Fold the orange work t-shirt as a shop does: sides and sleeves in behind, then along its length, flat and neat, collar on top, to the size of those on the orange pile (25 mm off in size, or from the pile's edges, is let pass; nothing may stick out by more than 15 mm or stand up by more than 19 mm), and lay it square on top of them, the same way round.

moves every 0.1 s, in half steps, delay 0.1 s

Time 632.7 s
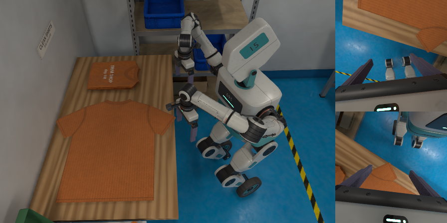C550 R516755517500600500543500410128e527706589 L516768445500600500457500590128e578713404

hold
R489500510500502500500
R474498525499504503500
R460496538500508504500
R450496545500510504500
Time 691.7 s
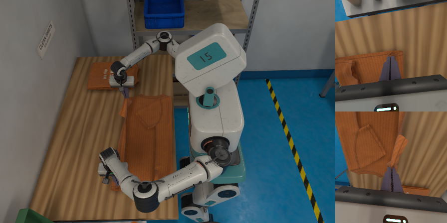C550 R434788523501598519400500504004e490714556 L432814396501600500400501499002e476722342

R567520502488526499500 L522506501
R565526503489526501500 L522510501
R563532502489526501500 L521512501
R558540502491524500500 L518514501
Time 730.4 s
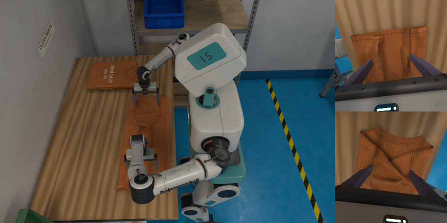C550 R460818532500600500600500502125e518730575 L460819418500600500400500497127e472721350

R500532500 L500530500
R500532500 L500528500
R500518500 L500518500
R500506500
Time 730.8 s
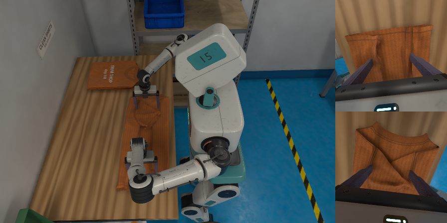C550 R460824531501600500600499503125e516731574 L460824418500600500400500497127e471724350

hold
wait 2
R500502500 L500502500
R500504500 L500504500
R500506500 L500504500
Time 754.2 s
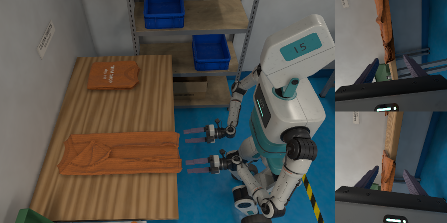C550 R517828477401514499514599500085e606798546 L518828426401514499514599500085e610799359

R489502501 L489502501
R489502501 L489502501
R489502501 L490502498
R491500500 L490502498
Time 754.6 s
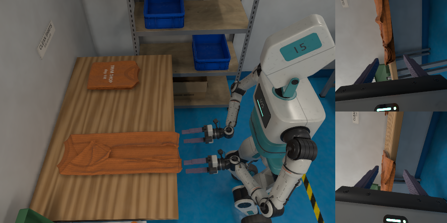C550 R515829477401514499514599500085e605798546 L515829426401514499514599500085e609799360

R490500498 L489502501
R488500499 L489500501
R489500501 L488500499
R489500501 L488500499
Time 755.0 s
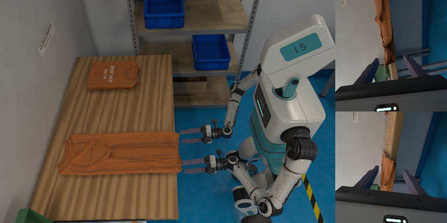C550 R512829477401514499514599500085e604798545 L513829426401514499514599500085e608799360

R488500499 L489500501
R488500499 L489500501
R489500501 L488500499
R489500501 L488500499
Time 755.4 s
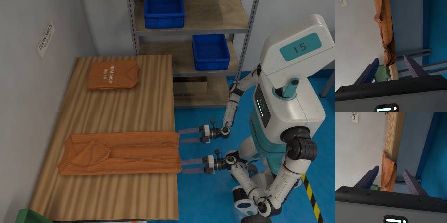C550 R510829477401514499514599500085e602797544 L510829426401514499514599500085e606799361

R488500499 L489500501
R488500499501500502497 L489500501500500500497
R489500501 L489500501
R489498501 L489498501
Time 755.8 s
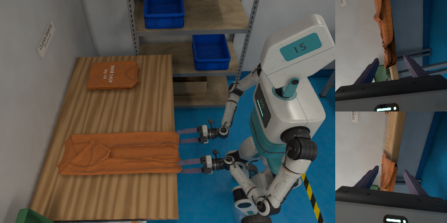C550 R507829477401513499513599500085e601797544 L508829426401514499514599500085e605799362

R488498499 L488498499
R488500499 L488500499
R489500501 L488500499
R489500501 L489500501
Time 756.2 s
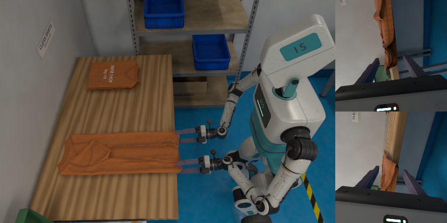C550 R504829477401513499513599500082e600797543 L505829426401514499514599500082e604799362

R489500501 L489500501
R489500501499500498497 L491498500500500500497
R488500499499500498497 L490498498
R490498498 L488500499
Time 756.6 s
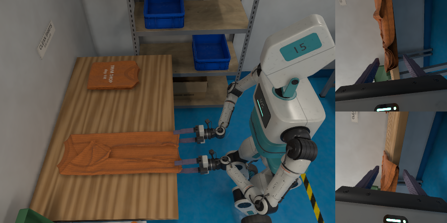C550 R502829477401514499514599500082e599797543 L503828426401514499514599500082e603798363

R490498498 L488500499
R491498500 L491498500500500500495e489496501
R498498501 L498498501
R507498501500500500495 L506498499500500500497
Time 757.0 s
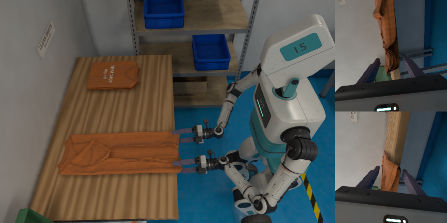C550 R500828477401514499514599500079e598797542 L500828426401514499514599500077e601798363

R511498499 L511496499
R511496499 L511496499
R509496500500500500496 L512496501500500500496
R510496502 L510496502
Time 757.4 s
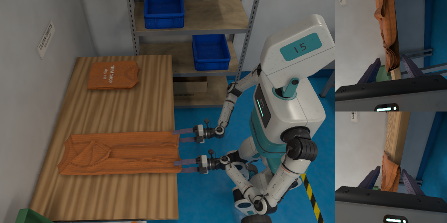C550 R502827477401514499514599500074e599797543 L502828426401514499514599500074e602798362

R510496502501500502493 L509496500500500500492
R506496499 L506496499
R504494498500500500489 L503494501500500500490
R502494499 L500494500
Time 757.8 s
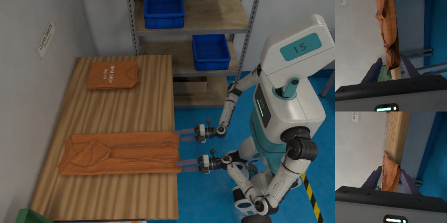C550 R504827477401513499513599500063e600797543 L504827426401514499514599500062e603798362

R501494502500500500490 L500494500500500500489
R500494500 L500494500
R500496500500500500493 L500494500500500500494
R500496500 L500496500
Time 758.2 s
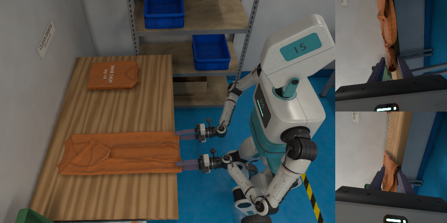C550 R504825477401513499513599500042e600797544 L504825426401514499514599500041e603798361

R500496500 L500496500
hold
hold
hold
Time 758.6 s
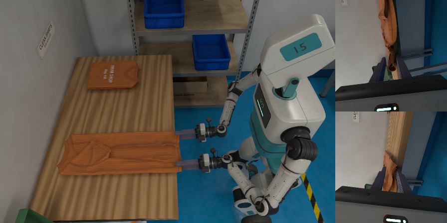C550 R504824477401513499513599500035e600797544 L504825426401514499514599500035e603798361

hold
R502504499500500500489 L502504499500500500489
R502508499500500500478 L504510498500498500478
R503510501 L504510498
R503510501500500500472 L503508501501500502472
R502508499 L501508502
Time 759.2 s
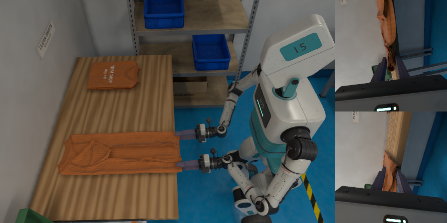C550 R504826477401513499513599500035e600797544 L505826426401514498514599500019e603798362

R502506499500500500481 L501506502
L502504499
R500500500
hold
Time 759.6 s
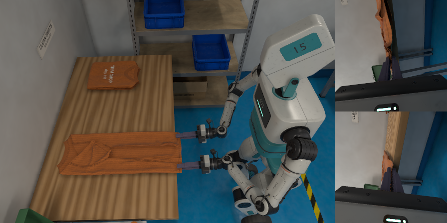C550 R505827477401514499514599500005e600797543 L505827426401513498513599500006e604798362

hold
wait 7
R500498500499500498500 L500500500499500498500
R503492501499500489500 L503492501499500489500
R505486502501500482500 L507484501501500482500
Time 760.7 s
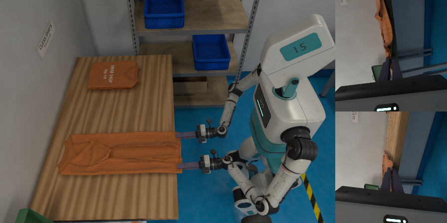C550 R505827477401515499515599500005e600797544 L505827426401515498515599500006e604798362

R509474500501500479500e487486519 L509476500501500478500
R511470499501500478500 L509470500501500478500
R512470501501500478500 L512466501501500479500
R512468501501500479500 L512466501501500479500e480486490
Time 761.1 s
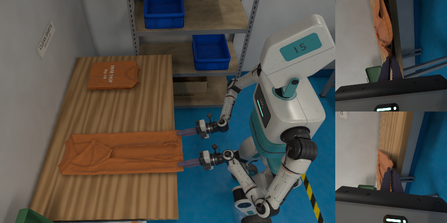C550 R507820477406533499533594500005e598794548 L508820426405533499533595501006e602796358

R512464501501500479500 L512466501501500478500
R513464500501500478500 L513466500501500478500
R515464500501500478500 L516464501501500478500
R515462500501500478500 L516460501501500478500
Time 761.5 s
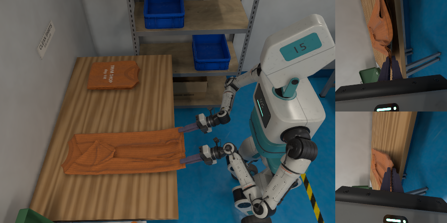C550 R510813477411546499546589501005e595792548 L510814426412547499547589501006e598794358

R516460501501502478500 L515460500501500478500
R518460501501502478500 L516460501501500478500
R517460499501500478500 L518460501501498478500
R518460501501500478500 L520460500501498478500
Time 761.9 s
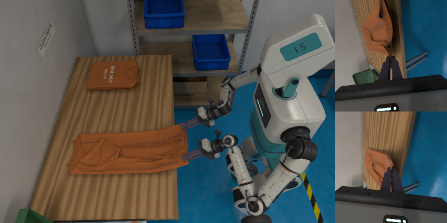C550 R514805477421561499561579501005e588790546 L514805426421561499561579501006e592792360

R520458500501500478500 L520460500501500478500
R522458501501500478500 L518458501500500480500
R522460501501500479500e456480472 L519458502500500480500e453476526
R521460497500500480500e441456488 L522458505501500479500e429436493
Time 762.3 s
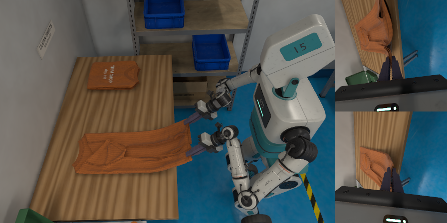C550 R519794477433574499574567501005e577786538 L519794427433575500575567501006e580788368

R521460497500500480500e422406523 L521460503502500481500e414390458
R521462501501500479500e425384537 L521462497501498482500e427382457
R522464505501502479500e445394528 L522464496500498480500e444396471
R528462503499500478500e457408518 L526462499501500478500e460406481
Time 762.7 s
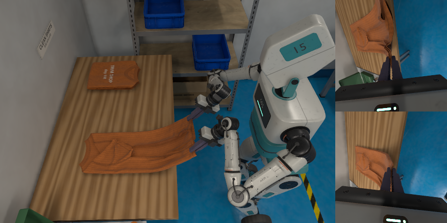C550 R523786477443582499582557501005e565770542 L524786427443582499582557501006e567770362

R529460502499500478500e468414513 L529460500501500478500e468416488
R531458501501500478500e474420506 L531458501501500479500e475424494
R534458502501500478500e479428503 L533458500501500479500e482428495
R536458501501500479500e486434502 L536458501501500478500e484432499
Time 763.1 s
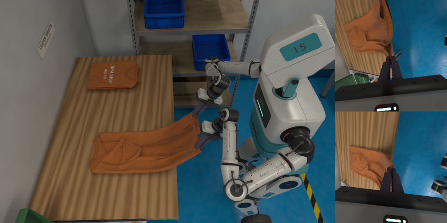C550 R529777477456590499590544501005e557751545 L530777427456590499590544501006e559751359

R538460500501500479500e489442501 L536460501501500478500e488442499
R535466499500500480500e493452499 L536466501501502479500e495452498
R530472499501500482500e496458502 L531472501501500484500e497456495
R529476500500500485500e500458504 L528476503500500487500e498458496
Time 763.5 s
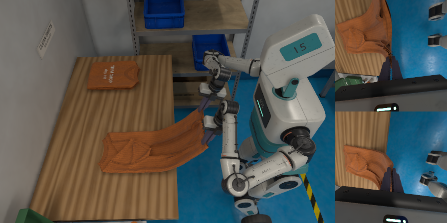C550 R537769477470595499595530501005e555738545 L538769427470596500596530501006e557738359

R527480501499498487500e501464506 L527480501499500489500e498462496
R525482502499498489500e500484504 L524482500499500489500e501470497
R522484501501500488500e502474499 L522484501501500488500e502478499
R518490501501500488500e502470504 L518488501501500488500e503480501
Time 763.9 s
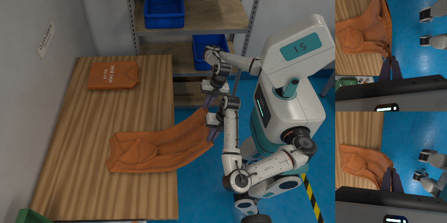C550 R543764477479598499598521501005e555730546 L543764427479598500598521501006e557729358

R511492499500500491500 L511492499e502486499
L504498500500502496500e501494502
R501500502500500500500
L500500500500500500500
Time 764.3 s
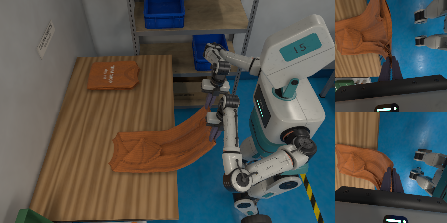C550 R545763477484599499599516501005e555727546 L545763427484599500599516501006e557726358

R500500500
hold
hold
hold
R500500500
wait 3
R509500500501500497500e502490504 L509500500499500498500
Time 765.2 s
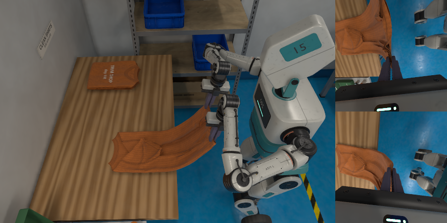C550 R545763477483599499599517501005e555727546 L545763427483599500599517501006e557726358

R519500502501500493500e505482506 L519500502500500496500e501488497
R526498503501500493500e507478510 L524498504501500493500e503480497
R528498503499500494500e510474511 L528498503499500494500e503480497
R530500504501500493500e510476511 L529498502499500494500e502480499
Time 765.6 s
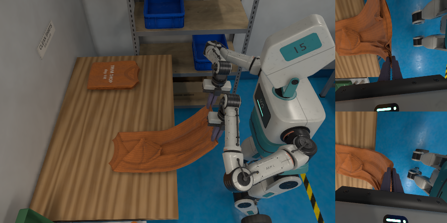C550 R548763478486599500599514501005e556723548 L549763427486599500599514501006e558724357

R530498504500500491500e506480508 L528498503501500493500e505482497
R525498502500500491500e506484508 L523498502501500493500e505484496
R519500502501500493500e505488506 L519498502501500493500e504486498
R510498502500500496500 L512498501e503490501
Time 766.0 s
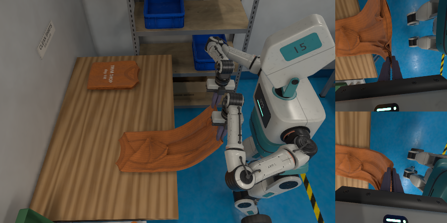C550 R554763478492600500600508501005e557719549 L555763428491600500600509501006e559720357

R504498500
hold
hold
hold
